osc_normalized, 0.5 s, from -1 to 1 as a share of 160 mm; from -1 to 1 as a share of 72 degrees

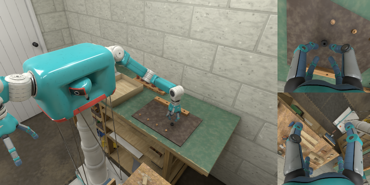R 298 -380 455, 1 -9 -100, 2 100 -9, 126, tips 0 -73 123, 72 0 123, 0 72 123, -72 0 123. L 428 436 84, 1 0 -100, -42 -91 -1, 40, tips 0 27 123, 27 0 123, 0 -27 123, -27 0 123. Base. Camera 825 -361 901, -55 61 -58, 75 66 -1

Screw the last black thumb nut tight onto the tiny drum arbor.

[0.000, 0.000, 0.000, 0.000, 0.000, 0.000, -1.00, 0.000, 0.000, 0.000, 0.000, 0.000, 0.000, 0.000, 0.000, 0.000, 0.000, 0.000, 0.000, -0.008, -0.004, -0.117, 0.000, 0.000, 0.000, 0.36, 0.000, 0.000, 0.000, 0.000, 0.000, 0.000, 0.000, 0.000, 0.000, 0.000, 0.000, 0.000, 0.000, 0.000, 0.000]
